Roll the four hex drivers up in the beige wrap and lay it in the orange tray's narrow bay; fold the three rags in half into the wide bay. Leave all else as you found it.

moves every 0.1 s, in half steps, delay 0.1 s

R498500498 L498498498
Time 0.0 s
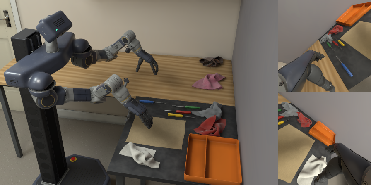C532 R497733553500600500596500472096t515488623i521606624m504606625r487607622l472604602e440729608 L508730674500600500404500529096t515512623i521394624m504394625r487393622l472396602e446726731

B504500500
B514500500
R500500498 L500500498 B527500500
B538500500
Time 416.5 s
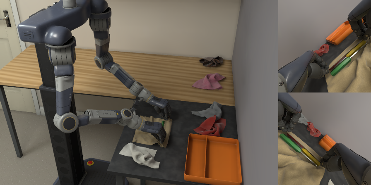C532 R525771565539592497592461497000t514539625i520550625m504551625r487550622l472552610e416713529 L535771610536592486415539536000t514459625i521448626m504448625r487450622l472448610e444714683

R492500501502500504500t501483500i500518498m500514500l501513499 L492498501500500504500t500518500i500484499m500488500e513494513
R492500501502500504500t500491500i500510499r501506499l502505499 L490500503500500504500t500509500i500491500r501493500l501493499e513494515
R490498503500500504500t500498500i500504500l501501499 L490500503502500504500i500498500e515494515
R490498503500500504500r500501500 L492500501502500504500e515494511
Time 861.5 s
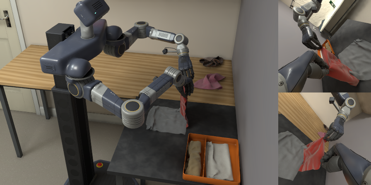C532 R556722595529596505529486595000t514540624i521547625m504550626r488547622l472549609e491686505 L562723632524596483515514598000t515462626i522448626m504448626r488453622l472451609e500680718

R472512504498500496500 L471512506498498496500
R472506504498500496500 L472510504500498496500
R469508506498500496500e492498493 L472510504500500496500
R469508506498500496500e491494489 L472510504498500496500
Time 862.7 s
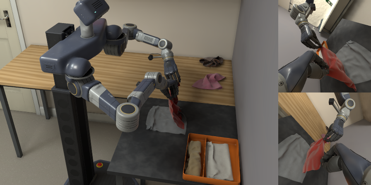C532 R538728599538592503526486595000t514540624i521547625m504550626r488547622l472549609e486687500 L545731635534592482515514598000t515462626i522448626m504448626r488453622l472451609e481686725

R467514506498500494500 L470516504500500496500e469506506
R468518504498500494500 L470518504498500496500e465508505
R468520504498500496500 L469520506498500494500
R467520506498500496500 L467520506500502494500
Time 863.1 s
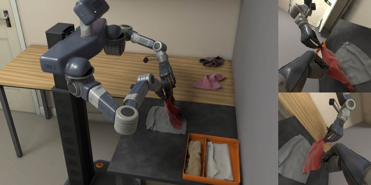C532 R531732600542591502526486596000t514540624i521547625m504550626r488547622l472549609e484690499 L539735636537591481515514598000t515462626i522448626m504448626r488453622l472451609e473688726

R467522506498500496500 L468520504500502496500
R470524504498500496500e494524502 L470522504500500496500
R472524504500498496500e490524499 L472524504500500496500
R472524504500498496500e488528499 L472522504500500496500
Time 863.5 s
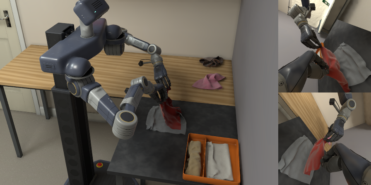C532 R526736601544590501526486596000t514540624i521547625m504550626r488547622l472549609e483696499 L533739637540590480516514598000t515462626i522448626m504448626r488453622l472451609e464691727

R474524502498500496500e490530501 L474522502498500496500e470502500
R474526502498500496500e488532503 L476524502e486472505
R476528502498500496500e486532503 L478524502500502498500e501450510
R478528502e486532503 L478524502500502496500e504452506
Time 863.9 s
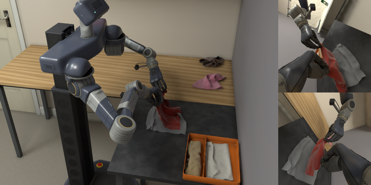C532 R520742602547588501525486596000t514540624i521547625m504550626r488547622l472549609e480703499 L527745638543588480516514598000t515462626i522448626m504448626r488453622l472451609e458690727

R478528502500502496500e484534505 L480524502500500496500e502462504
R478528502e482534505 L480524502500500496500e502472502
R478530502498500498500 L480526502e506482500
R480532500498500498500 L482526503498500498500e504488500
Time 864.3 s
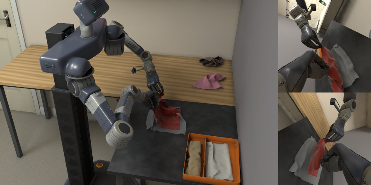C532 R515749603550587500525486596000t514540624i521547625m504550626r488547622l472549609e477710500 L523751639545587480517514598000t515462626i522448626m504448626r488453622l472451609e459682728

R484530501 L484526501498500498500e502494502
R484530501500500498500 L484526501500502498500e500502502
R486530501 L486526501e502508500
R488528499 L488524499e504508500
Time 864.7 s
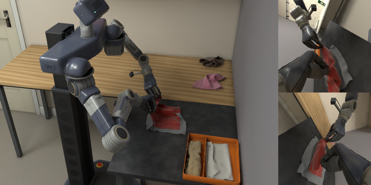C532 R512756603551586499525486596000t514540624i521547625m504550626r488547622l472549609e472716501 L520757639547586479518514597000t515462626i522448626m504448626r488453622l472451609e459681728

R488526499 L488524499e504512498
R488528501 L488526499e502510502
R490528499 L490524499500502500500e502514500
R492526499 L492524499e504516498
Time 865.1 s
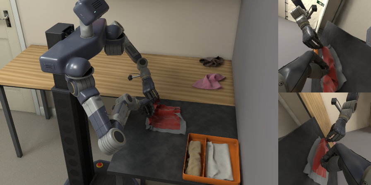C532 R509762604551586499525486596000t514540624i521547625m504550626r488547622l472549609e468720501 L517763640547586479518514597000t515462626i522448626m504448626r488453622l472451609e459683728

R494524500 L494522500500502500500e502514500
R496514500 L496514500
hold
hold
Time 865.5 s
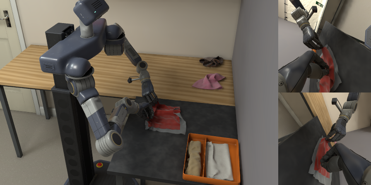C532 R509767604551586499525486596000t514540624i521547625m504550626r488547622l472549609e466723502 L516767639546586478520514597000t515462626i522448626m504448626r488453622l472451609e459687727

hold
hold
L498498500
hold
L500498502
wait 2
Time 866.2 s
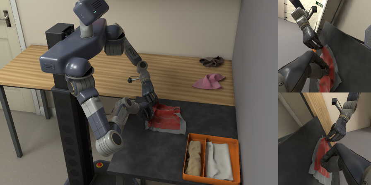C532 R509767604551586499525486596000t514540624i521547625m504550626r488547622l472549609e466723502 L517767640546586478520514597000t515462626i522448626m504448626r488453622l472451609e459687727

hold
R504488498 L502488498
R508474497 L508476497
R512470497 L512470497
R514470497 L512470497
